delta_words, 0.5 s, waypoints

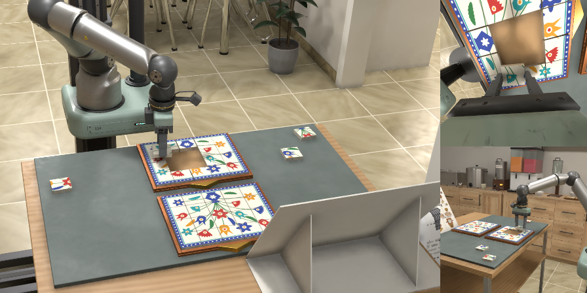R -110 1008 1570, -1 100 0, 15 0 -99, 48. Base. Camera 1069, 2 54 84, 100 -5 0

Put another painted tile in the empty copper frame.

R right 31 down 6 away 6 ccw 9 close 10 B500500500
